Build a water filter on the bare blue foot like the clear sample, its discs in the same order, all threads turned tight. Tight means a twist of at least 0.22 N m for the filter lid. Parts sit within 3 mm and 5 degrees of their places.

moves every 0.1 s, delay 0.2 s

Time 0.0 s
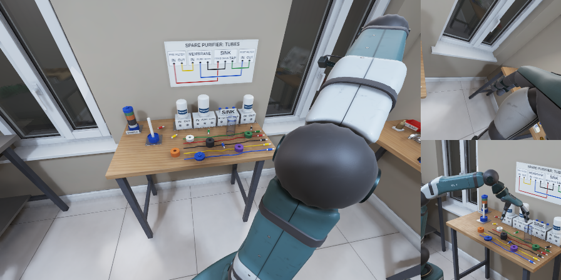C538 R602564374499600501565500576096t515488623i521606624m504606625e532538284

hold
B505500500
B518500500
B534500500
B543500500
B540500500
B527500500
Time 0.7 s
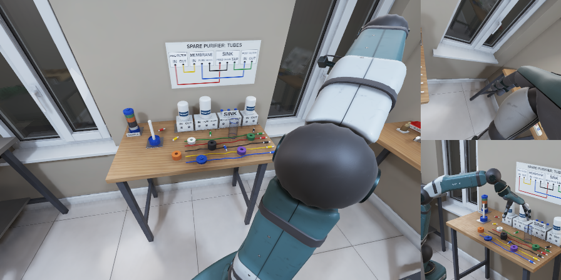C538 R602564374499600501565500576096t515488623i521606624m504606625e533538282

hold
hold
hold
hold
hold
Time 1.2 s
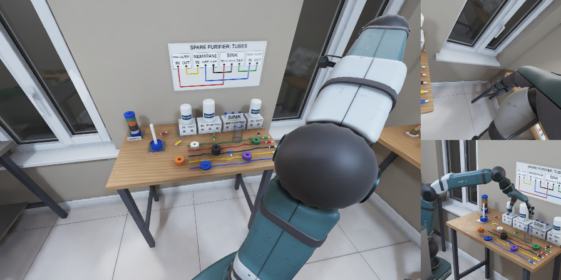C538 R602564374499600501565500576096t515488623i521606624m504606625e532538284

hold
R492505503501500501500
R483511507502499501500
R472517511504499502500
R464522514505498503500
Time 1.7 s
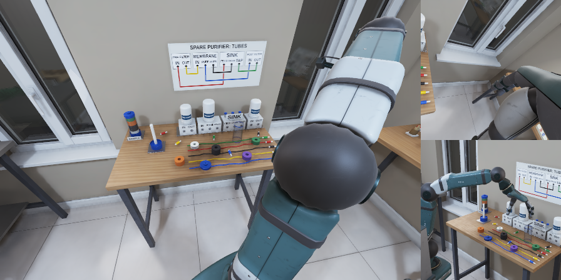C538 R600566375498600502565500576096t515488623i521606624m504606625e531538283

R458526516506498503500
R456527517506498504500
R456527517506497504500
R456527518505497505500
R456527517505497505500
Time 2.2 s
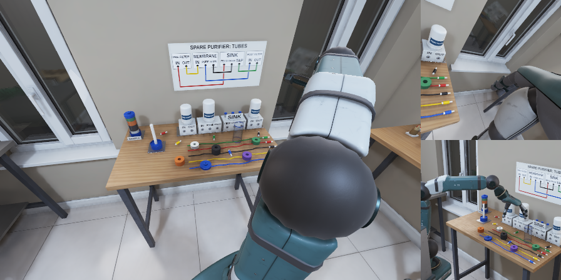C538 R581578382493599511563496578096t515488623i521606624m504606625e525537276

R455527518505497505500
R455527518506497505500
R455527518505497506500
R456527517505497506500
R456527517505497506500
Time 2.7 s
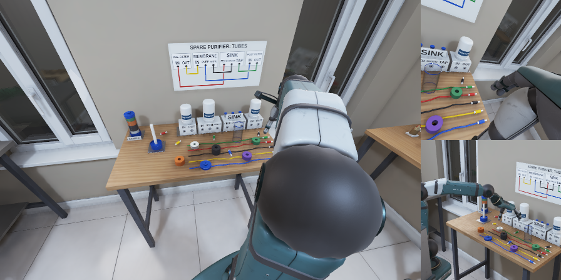C538 R556594392483597520558494581096t515488623i521606624m504606625e524537273

R456527517505497507500
R455527518504497507500
R456527518504497507500
R456527518504497507500
R456528517504497507500
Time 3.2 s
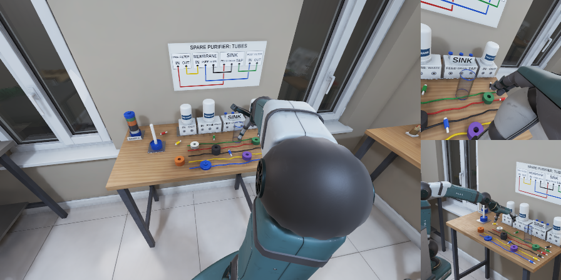C538 R536606400472593525555494583096t515488623i521606624m504606625e524537276

R456528517503497507500
R456528517503498508500
R456527518503498508500
R456527518503498508500
R457527517503498508500
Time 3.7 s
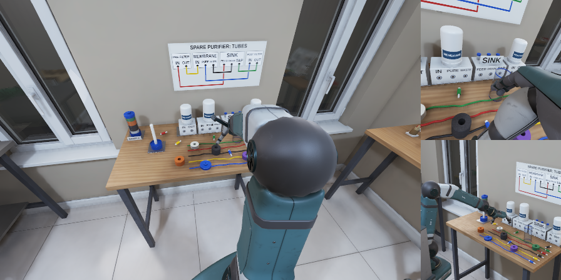C538 R511622410458586529552496586096t515488623i521606624m504606625e524538291

R458527516502498508500
R461525515502499507500
R470519512501499506500
R479513508501499504500
R489506504
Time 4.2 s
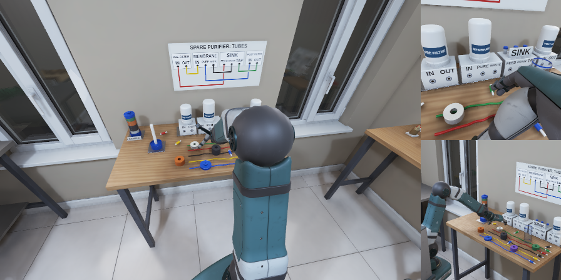C538 R491635418447579530549500587096t515488623i521606624m504606625e519543306

R496502502501500501500
hold
hold
R497506506t500505501i500495501m500495500
R494512513
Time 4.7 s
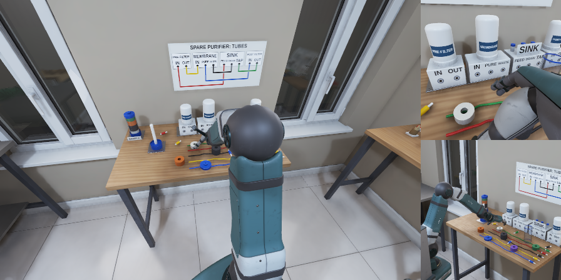C538 R488636420445578531549500587096t515488623i521606624m504606625e518544308

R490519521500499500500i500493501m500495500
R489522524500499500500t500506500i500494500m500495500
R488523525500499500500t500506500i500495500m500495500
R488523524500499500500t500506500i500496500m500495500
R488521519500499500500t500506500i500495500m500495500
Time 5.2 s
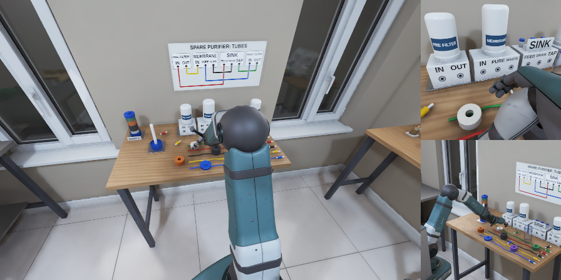C538 R484644428445578530548500588087t515495624i521596626m504599625e516549317

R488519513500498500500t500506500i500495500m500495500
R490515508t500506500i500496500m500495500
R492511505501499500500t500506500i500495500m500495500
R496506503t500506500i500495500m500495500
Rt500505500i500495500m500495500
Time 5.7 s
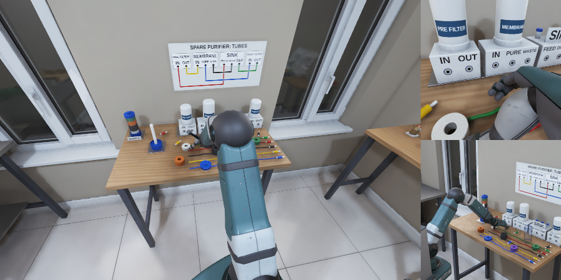C538 R478654436444578528545500589072t515504624i521590625m504592625e512557329

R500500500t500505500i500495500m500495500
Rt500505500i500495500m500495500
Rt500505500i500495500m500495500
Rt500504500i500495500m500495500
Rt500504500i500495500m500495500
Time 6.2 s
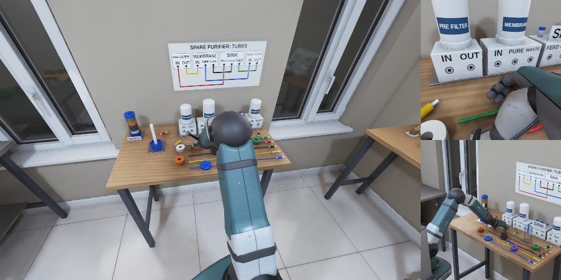C538 R477655437444578528545500589056t515512624i521582625m504584625e511559330

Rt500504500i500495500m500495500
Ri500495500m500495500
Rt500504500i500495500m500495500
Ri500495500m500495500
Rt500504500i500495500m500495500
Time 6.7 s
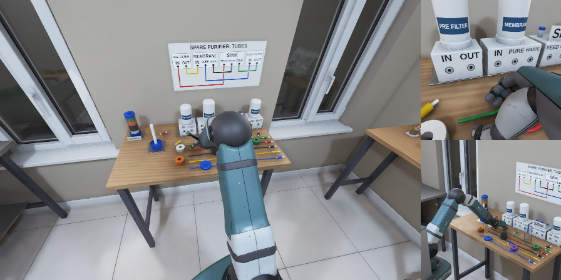C538 R477655437444578528545500589043t515517624i521575625m504577625e511559330

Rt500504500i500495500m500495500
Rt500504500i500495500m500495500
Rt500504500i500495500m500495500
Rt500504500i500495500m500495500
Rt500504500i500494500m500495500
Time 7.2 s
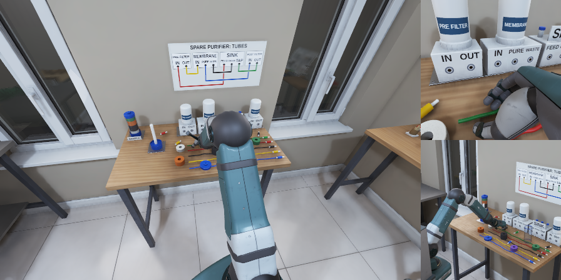C538 R477655437444578528545500589030t515523624i521567626m504569625e511559330

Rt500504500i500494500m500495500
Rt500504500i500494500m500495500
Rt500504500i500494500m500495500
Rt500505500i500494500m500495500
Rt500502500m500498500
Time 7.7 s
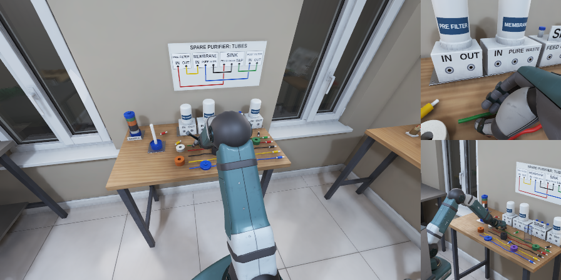C538 R477655437444578528545500589017t516528624i521559626m504562625e511559330

R501494499t499489500i500518500m500515500
R503486498t499475500i500531500m500526500
R500476491t500469500i500534500m500532500
R493470483500498500500i500526499
R484473475500496500500m500514499
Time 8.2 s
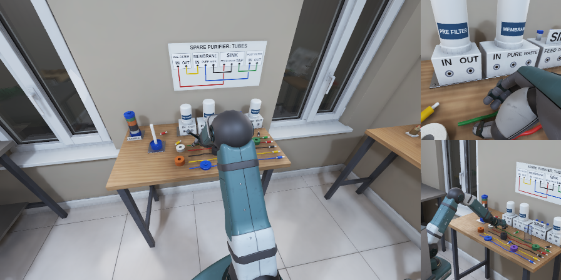C538 R478652436444578529545500589045t515516625i521576627m504577626e512557329

R475483472500495500500
R474492474499494500500
R479496480499495500500
R487498488
hold
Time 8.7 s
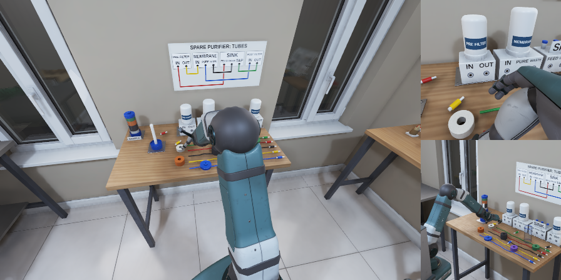C538 R468642423442578524538500593082t515498624i521595626m504596625e511549316

hold
R499500500
Rt500501500i500499500m500498500
R497504503t500505500i500496500m500494500
R494509508500499500500
R491516513t500505500i500496500m500495500
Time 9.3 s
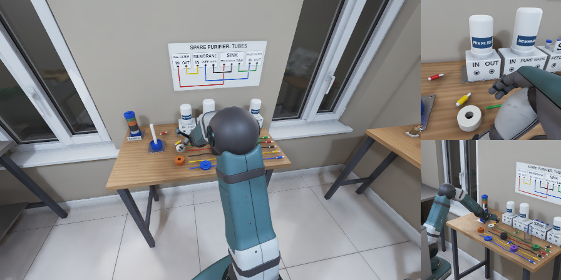C538 R466642421442578523537500593081t515499624i521595626m504595625e511548316

R488520516500499500500t500504500i500496500m500495500
R487521515500499500500t500505500i500495500m500495500
R488519512501499500500i500495500m500495500
R490515508501499500500t500504500i500495500m500495500
R491512505500499500500t500504500i500495500m500495500
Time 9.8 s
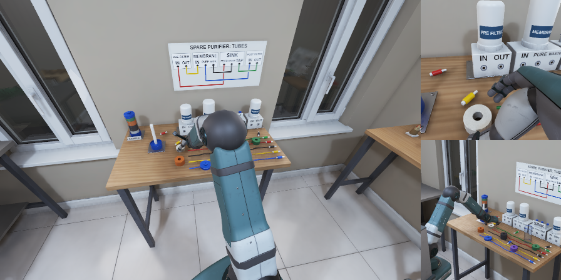C538 R460652429441578522535500594064t516507624i521587625m504586625e506556325

R494508502500499500500t500504500i500495500m500495500
R497504500t500504500i500495500m500495500
Rt500504500i500495500m500495500
Rt500504500i500495500m500495500
Rt500504500i500495500m500495500
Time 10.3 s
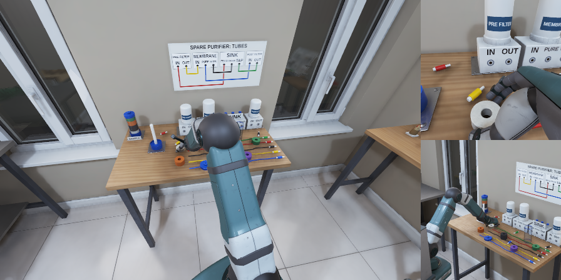C538 R457655430441578521534500594053t516511624i521580625m504579625e504559328

Rt500504500i500495500m500496500
Rt499499500i500495500m500501500
Ri500498500
Rt500508499i500496499m500498499
Rt501517498i500493498m500494499
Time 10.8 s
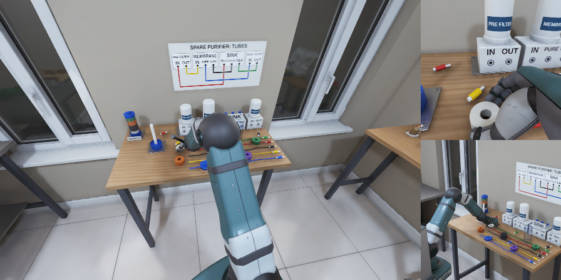C538 R457655430441578521534500594047t515513625i521574626m504575625e504559328

Rt502522497i500489498m500493499
R500494501t502519497i500489498
R500486501t501519497i500487498m500492499
R498475500i499487497m500492498
R496465500500499500500
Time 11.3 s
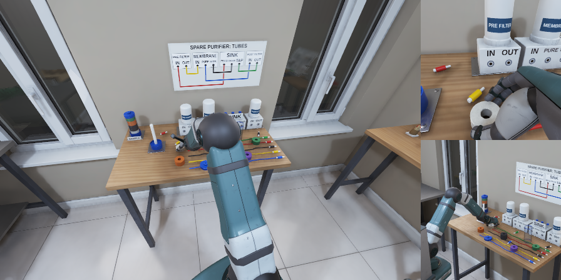C538 R457653430441578521534500594043t516516624i521574625m504575625e505558327

R491458502
R485456503500498500500
R480456504500497500500
R479456504500497500500
R479458504500497500500
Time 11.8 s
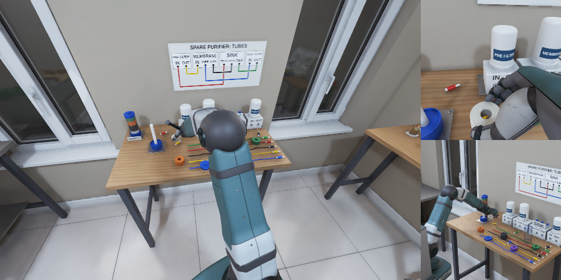C538 R452632431440578519531500595043t515516625i521573625m504574625e506552320

R480461503500497500500
R484468503
R488477502500498500500
R493487501
R496495500
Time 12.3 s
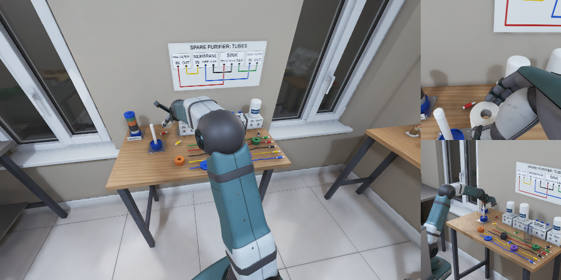C538 R443614433440578517527500596043t515516625i521573625m504574625e505551318

R499499500
hold
hold
R494500501500499500500
R485500502500498500500
R475501504500496500500
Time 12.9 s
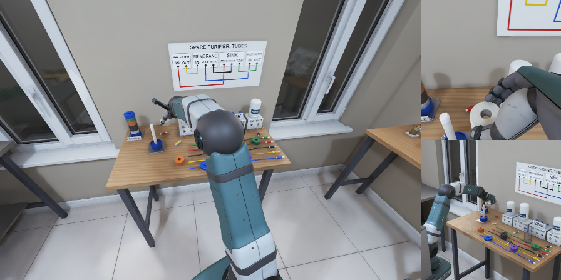C538 R442613433440578516526500597043t515516625i521573625m504574625e504551318

R468501505500495499500
R465501505500495499500
R465502505500495500500
R474505504500496500500
R486510502
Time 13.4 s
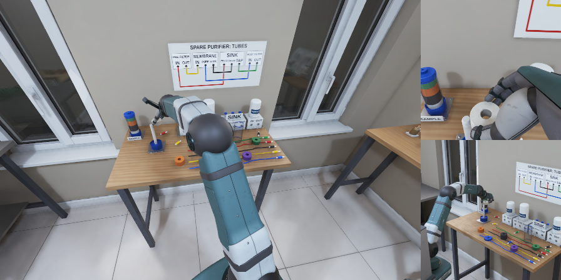C538 R429613435440579512520500598043t515516625i521573625m504574625e499557323

R495512500
R499513500
R500519500
R500529500
R500537500
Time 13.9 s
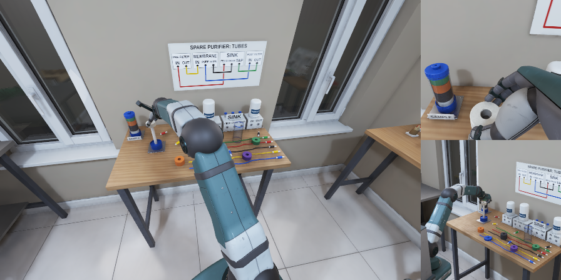C538 R422619436439579510516500599043t515516625i521573625m504574625e495561327

R500540500
R500540500
R501538500
R501531500
R501523500
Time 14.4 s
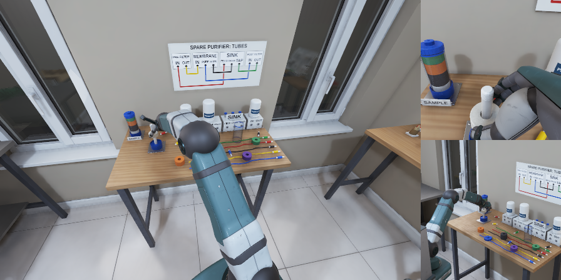C538 R422638436439579510516500599043t515516625i521573625m504574625e492566331

R500512500
R500505500
hold
hold
R500501500t501514498i500492499m500495499
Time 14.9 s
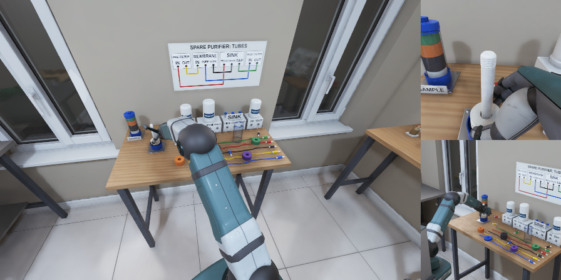C538 R422646436439579510516500599043t515516625i521573625m504574625e491569332

Rt500504500i500498500m500498500
R500502500t500499500i500501500m500501500
R501501500t500497500i500503500m500503500
R505496499t500495500i500506500m500506500
R511489499500501500500t500483499i500520499m500520499
R520478497500502500500i500519499m500521499
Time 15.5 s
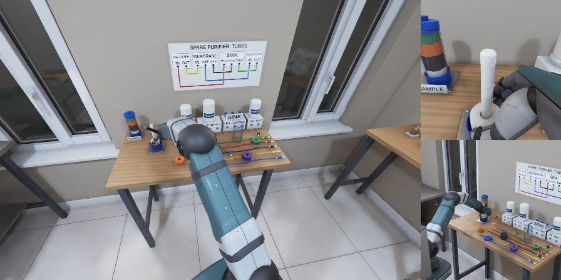C538 R422647436439579510516500599047t515513625i521575625m504575625e491569333

R530472494500504500500t500489500i500514500m500514500
R541476490500505500500t500497500
R549485488500506500500
R553494486499507499500m500499500
R555500485499507499500
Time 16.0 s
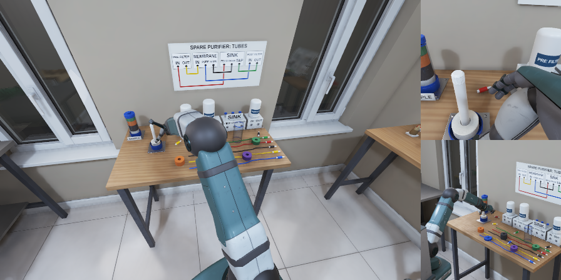C538 R437636432440579514523500597083t515498624i521596626m504596625e501557324

R555503486500507499500
R555504486500508500500
R555504486499508500500
R555504486499508499500
R555504486499509499500
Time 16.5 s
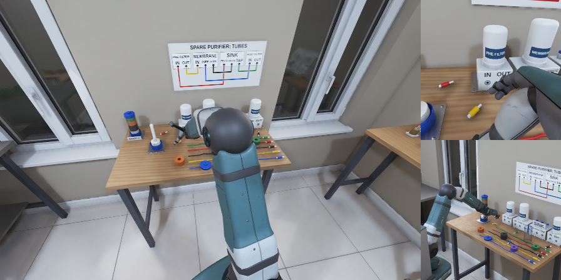C538 R465636425442579522536500593082t515498624i521596626m504595625e512548315

R555504486500509500500
R555503485500510500500
R555503486499510499500
R554503486499510499500
R551503487500509499500
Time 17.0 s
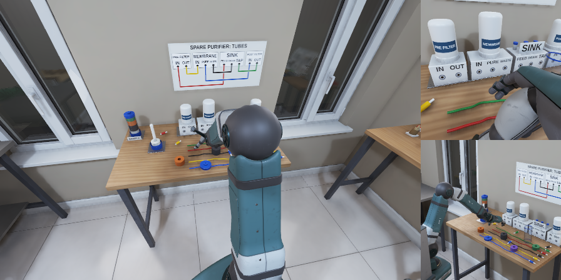C538 R490638418446579530549500587082t515498624i521596626m504595625e518544308

R540503490500508499500
R529502493499506500500
R516501497
hold
hold
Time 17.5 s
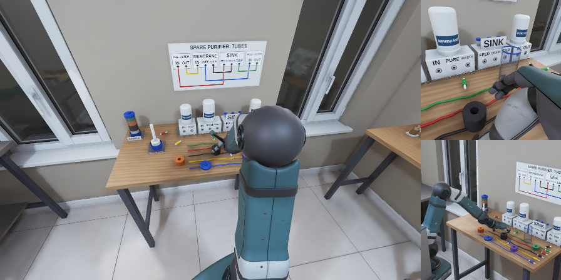C538 R512639413452579537561500579082t515498624i521596626m504595625e524542303

hold
R499506506t500505500i500496500m500495500
R497512512500499500500
R494519518t500505500i500496500m500495500
R493521520501498500500t500505500i500496500m500495500
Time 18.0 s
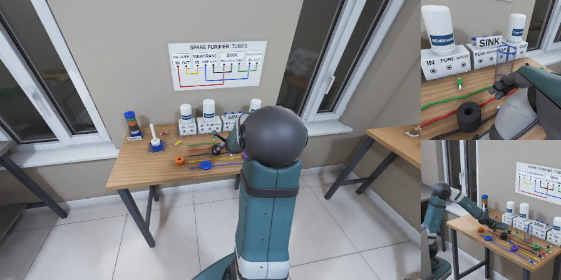C538 R514640413452580537562500578081t515499624i521595626m504594625e524542304

R492521517t500505500i500496500m500495500
R492518513500498500500i500496500m500495500
R493514508t500504500i500496500m500495500
R494512505500499500500t500504500i500496500m500495500
R496506503t500504500i500496500m500495500
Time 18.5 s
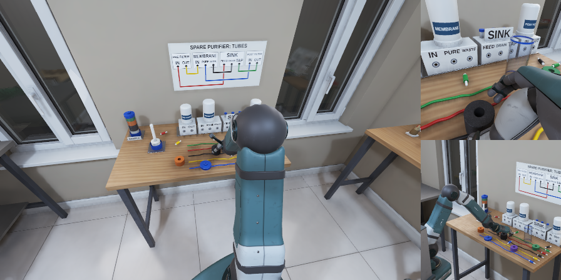C538 R510651422452580536560500580064t515507624i521588626m504586625e523548318

Rt500504500i500496500m500495500
Rt500504500i500496500m500495500
Rt500504500i500495500m500495500
Rt500504500i500495500m500495500
Rt500504500i500495500m500495500
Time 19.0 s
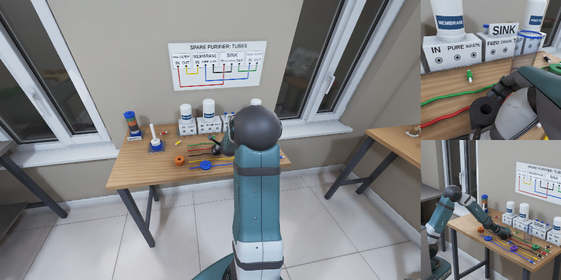C538 R508653423451580536559500581052t515513624i521582626m504578625e522549319

Rt500499500i500495500m500499500
Ri500494500
Ri500494500m500501500
Rt500506499i500498499m500497499
Rt501514499i500495499m500495499
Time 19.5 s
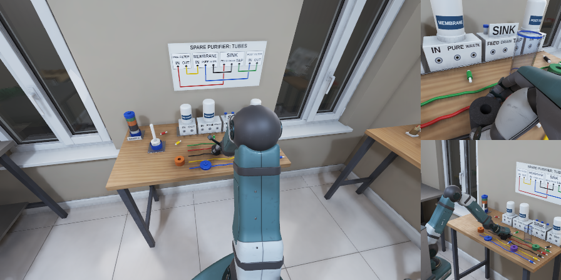C538 R509653423451580536559500581047t515513625i521574626m504575626e522549319

Rt501521497i500491498m500493498
R500499500i500489498
R500491500t501520496i500487497m500492498
R498480500
R491469501500498500500
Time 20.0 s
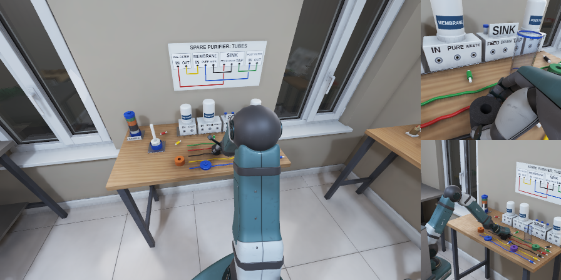C538 R509653423451580535559500581043t515516624i521574625m504574625e522549318

R481463503500496500500
R469466505500494500500
R459471506500492500500
R454474507500491500500
R453475507500492500500
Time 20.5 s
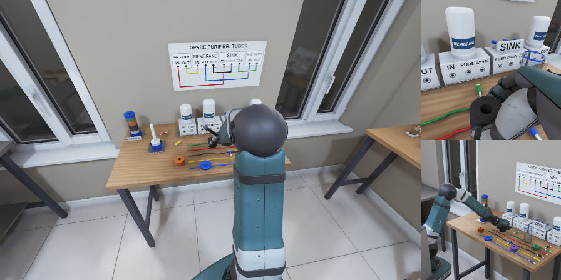C538 R499637425449580533554500584043t515516624i521573625m504574625e520545311

R453476507500492500500
R452476507500492500500
R452476506500492500500
R453475506501492501500
R452475506501493501500
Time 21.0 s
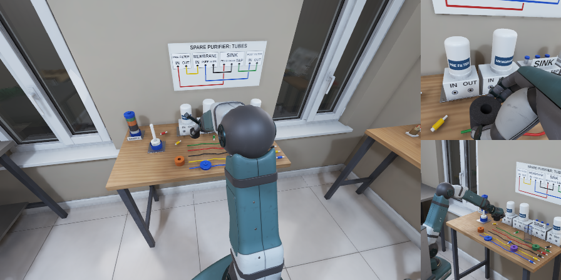C538 R478626428446580525542500591043t515516624i521573625m504574625e515545311

R452476507500493501500
R452477507500493500500
R452479506500493500500
R451483506500493500500
R449488507500493501500
